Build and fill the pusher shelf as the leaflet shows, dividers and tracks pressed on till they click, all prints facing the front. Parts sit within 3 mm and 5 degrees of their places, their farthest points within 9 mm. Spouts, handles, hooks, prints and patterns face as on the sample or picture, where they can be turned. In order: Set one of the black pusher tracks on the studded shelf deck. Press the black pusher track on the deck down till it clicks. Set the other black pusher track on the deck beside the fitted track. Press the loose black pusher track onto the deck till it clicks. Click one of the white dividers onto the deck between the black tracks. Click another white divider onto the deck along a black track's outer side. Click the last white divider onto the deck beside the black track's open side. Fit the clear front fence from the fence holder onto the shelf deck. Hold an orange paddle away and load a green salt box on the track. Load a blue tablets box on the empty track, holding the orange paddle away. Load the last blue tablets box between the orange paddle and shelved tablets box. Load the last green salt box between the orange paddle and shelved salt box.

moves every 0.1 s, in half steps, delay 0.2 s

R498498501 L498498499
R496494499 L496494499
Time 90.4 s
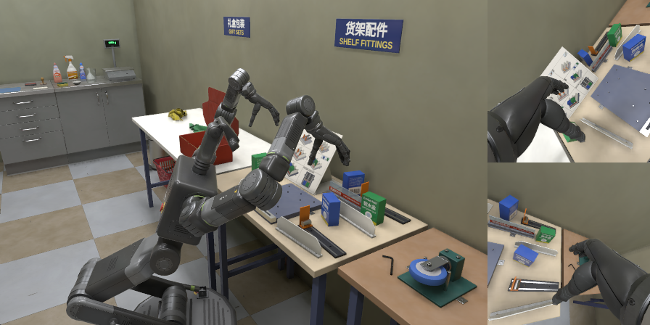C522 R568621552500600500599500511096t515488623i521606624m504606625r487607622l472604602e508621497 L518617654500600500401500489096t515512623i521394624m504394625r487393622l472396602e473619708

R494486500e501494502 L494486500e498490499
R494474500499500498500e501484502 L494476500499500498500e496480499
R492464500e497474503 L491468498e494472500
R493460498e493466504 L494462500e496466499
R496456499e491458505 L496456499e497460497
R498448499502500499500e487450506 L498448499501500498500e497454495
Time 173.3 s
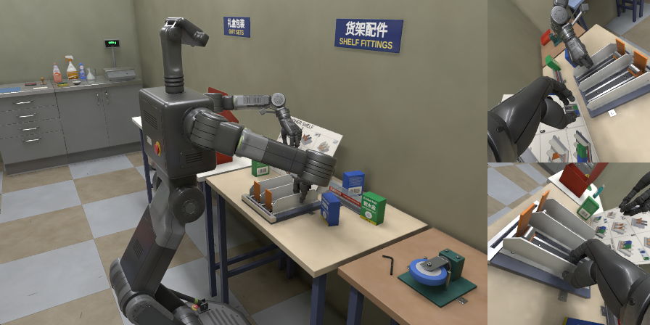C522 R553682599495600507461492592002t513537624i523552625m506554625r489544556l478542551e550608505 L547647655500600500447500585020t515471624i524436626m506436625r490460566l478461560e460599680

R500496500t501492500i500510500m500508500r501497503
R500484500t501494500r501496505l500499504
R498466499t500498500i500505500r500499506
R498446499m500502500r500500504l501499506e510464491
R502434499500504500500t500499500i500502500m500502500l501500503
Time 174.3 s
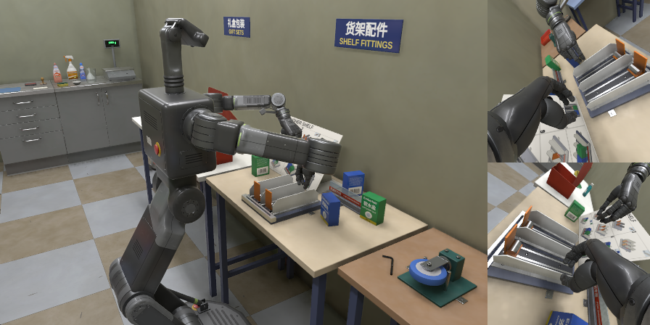C522 R557664600497600507472492596022t515528624i523565625m506565625r490540564l478540559e552597502 L547647655500600500447500585020t515471624i524436626m506436625r490460566l478461560e460599680

R574494521500564494500e508462529
R577504523498566494500e508470537
R575508525498568494500
R575516523498568494500
R577510525498568492500
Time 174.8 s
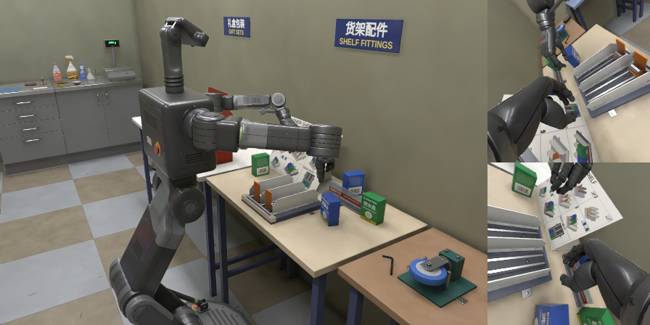C522 R576662606505600506526493596022t515528624i523565625m506565625r490540566l479539560e554588506 L547648655500600500447500585020t515471624i524436626m506436625r490460566l478461560e460599680

R577514523497568495500
R575514523497566495500
R565514520495558495500e488520580
R552510515495546497500e488514572
R536504511497532497500e488508555
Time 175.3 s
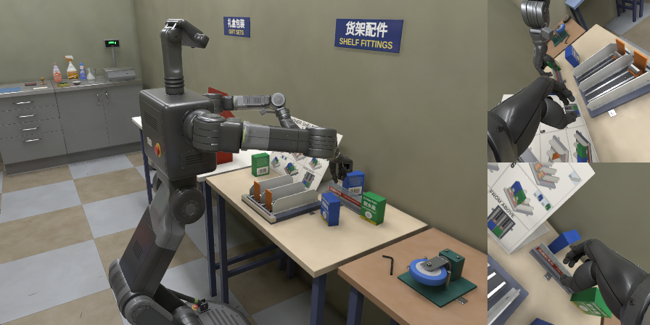C522 R596665612511599499574493566022t515528624i523565625m506565625r490540566l479539560e553593521 L547647655500600500447500585020t515471624i524436626m506436625r490460566l478461560e460600680

R519508503498522499500
R508498500
R501502498
hold
hold
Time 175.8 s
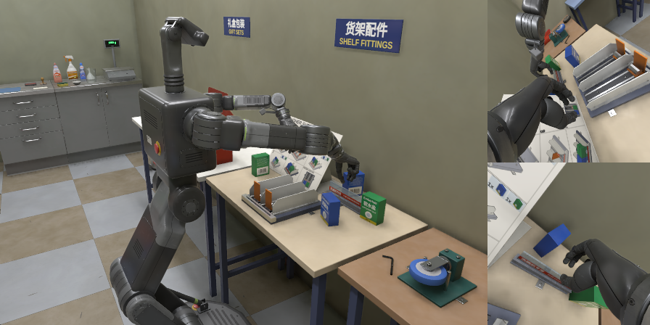C522 R603667614511599494587493549022t515528624i523565625m506565625r490540566l479539560e551595533 L547647655500600500447500585020t515471624i524436626m506436625r490460566l478461560e460599680

hold
R499512496
R498528494500502500500
R498542494
R497546497t500501500i500498500m500498500
R499538498t500503500i500496500m500496500
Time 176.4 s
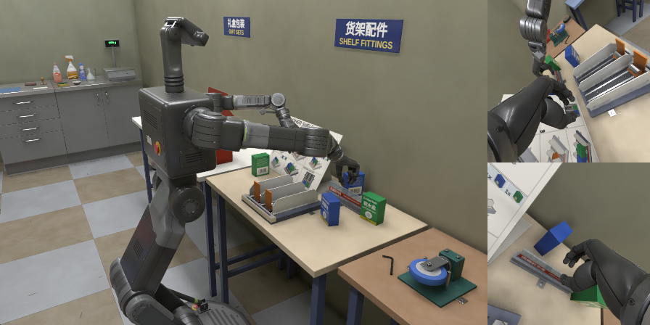C522 R604671613511599494587493549022t515528624i523565625m506565625r490540566l479539560e551597533 L547647655500600500447500585020t515471624i524436626m506436625r490460566l478461560e460599680

R497526497i500496500
R498510499t500503500i500495500m500496500
R498502499t500503500i500495500m500496500
Ri500495500m500496500
Rt500503500i500495500m500496500
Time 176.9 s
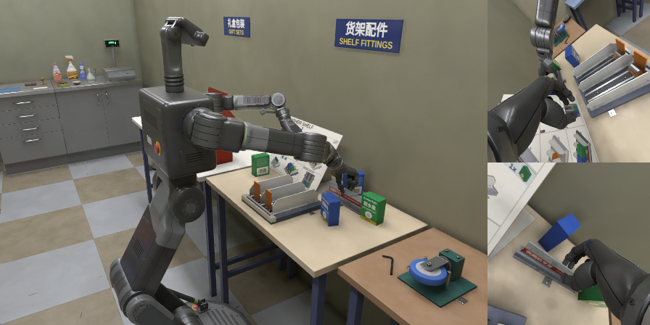C522 R604679613511599494587493549013t515532624i523560625m506560625r490540566l479539560e549602535 L547647655500600500447500585020t515471624i524436626m506436625r490460566l478461560e460599680

Ri500495500m500496500
Rt500503501i500495500m500496500
Rt500503501i500496500m500495501
Rt500504500i500498499m500496500
Rt500502499i500498499m500500499
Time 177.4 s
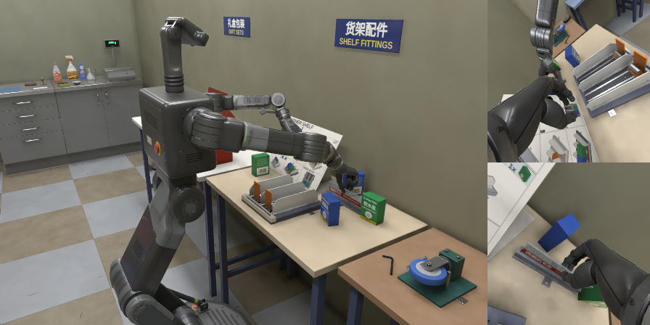C522 R604679613511599494587493549003t515535624i524553626m506554625r490540566l479539560e549603535 L547647656500600500447500585020t515471624i524436626m506436625r490460566l478461560e460599680

R497492497t501509497i499495498m499497497r500500499l500500499
R498480499t501515494i498492497m499494496r500500497l500500497
R498466499t502518493i497489496m499491496
R498456499r500500497l501500497e509474494
R499442496r500500497l501501497e512466491
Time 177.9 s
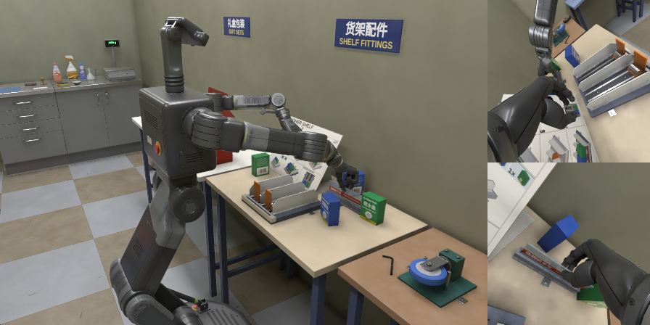C522 R604676613511599494587493549000t515538624i524552626m506552624r490540564l479539558e549602535 L547647656500600500447500585020t515471624i524436626m506436625r490460566l478461560e460599680

R498426499e511460487
R482410496m500493496r500500497l500500498e511452480
R459396494l500500498e511442466
R428404488r500501497l500500498e511446464
R398426484e508458461
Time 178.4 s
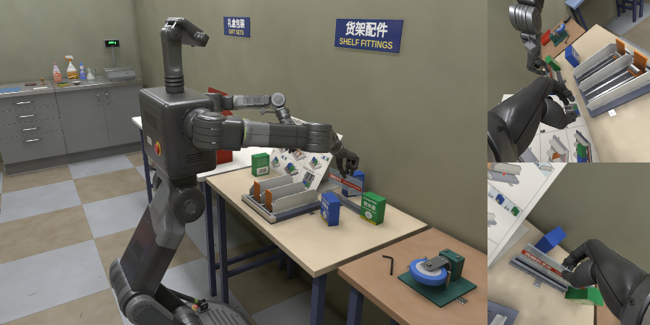C522 R602659613511599494587493549000t515538624i524551626m506552625r491540559l479540554e552593530 L547647656500600500447500585020t515471624i524436626m506436625r490460566l478461560e460599680

R375446482e504468470
R364470481r499501499l500501499e503482479
R363476483e500488494
R360488482e500494506
R361482484r500501499l500501499e497492521
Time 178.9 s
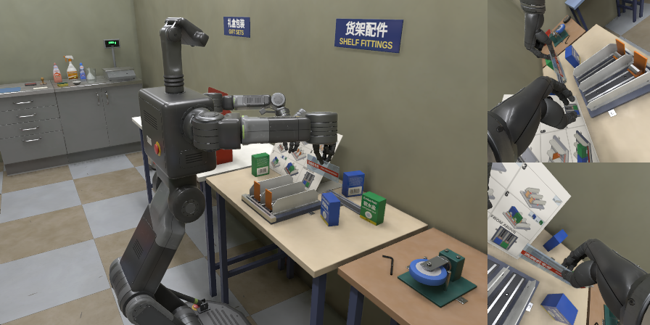C522 R574644609512599495587492549000t515538624i524551626m507552625r490542557l479540552e554582521 L547647655500600500447500585020t515471624i524436626m506436625r490460566l478461560e460599680

R360488482e497494534
R360488480e495500543
R360492480e491508558
R363498483e485514575
R367522482e478516589
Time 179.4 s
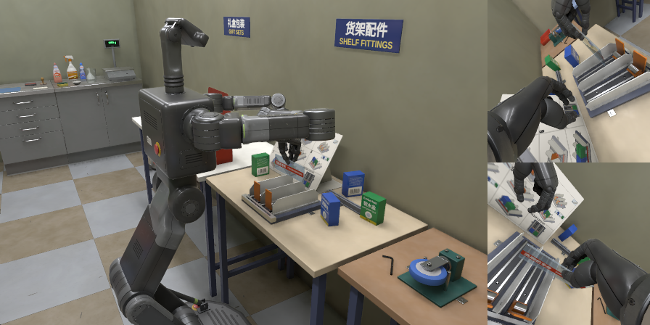C522 R539641604512599494587492549000t515538624i524551626m507552625r490542556l478542551e554581526 L547647655500600500447500585020t515471624i524436626m506436625r490460566l478461560e460599680

R386542485e473512590
R414564488e471528576
R450586491e478550547
R478598494e483562523
R495592495e490564503
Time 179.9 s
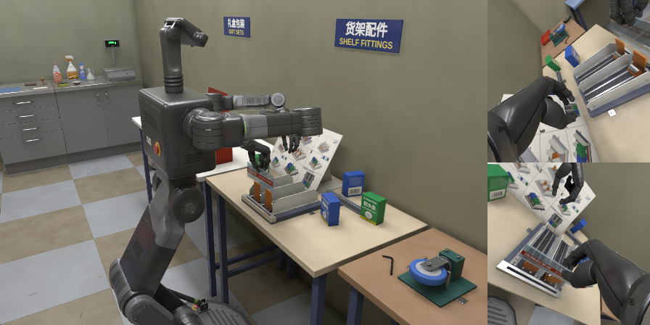C522 R512650600512599494587493549000t515538624i524551626m507552625r490542556l478542551e548585546 L547647656500600500447500585020t515471624i524436626m506436625r490460566l478461560e460599680

R499570496e492558494
R499546498
R498528499
R498514499
hold
